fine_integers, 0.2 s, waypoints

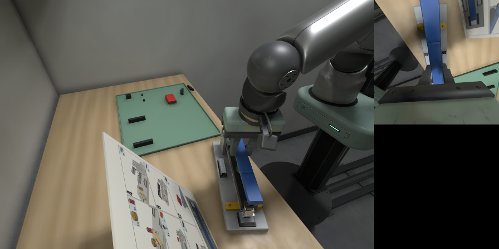R 569 173 121, -2 -17 -98, 94 -33 4, 28. Camera 801 447 469, -26 -74 -62, -94 35 -2
56937,17316,12137,24577,17274,-1730,2765

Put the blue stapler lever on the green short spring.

56935,17316,11737,24454,17335,-1586,1932
